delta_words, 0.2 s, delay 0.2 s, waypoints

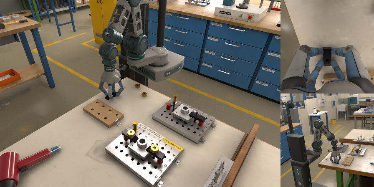R -159 684 917, -1 100 0, -4 0 -100, 38, tips 0 -29 157, 29 0 157, 0 28 157, -29 0 157. Base. Camera 703, 0 60 80, 100 0 0

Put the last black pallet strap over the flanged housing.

R right 0 tipaway 0 close 18t500522490i468500483m500468482r532500482 B500500500
